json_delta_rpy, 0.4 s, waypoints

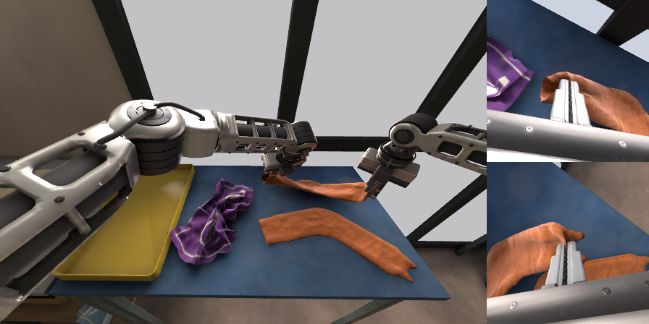R 472 -380 97, 10 -10 -99, -69 -72 0, 3. L 549 -101 101, 47 11 -88, 23 -97 0, 2. Base. Head 0 39. Camera 126 0 481, 78 0 -63, 0 -100 0

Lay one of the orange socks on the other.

{"right": {"position": {"x": -132.1, "y": -0.8, "z": -7.5}, "rotation": {"roll": 0.0, "pitch": 0.0, "yaw": 0.5}, "grip": 0.05}, "left": {"position": {"x": -130.9, "y": -0.3, "z": -9.4}, "rotation": {"roll": 0.1, "pitch": 0.1, "yaw": 0.0}, "grip": 0.00}, "head": {"pan": -0.1, "tilt": 0.0}}
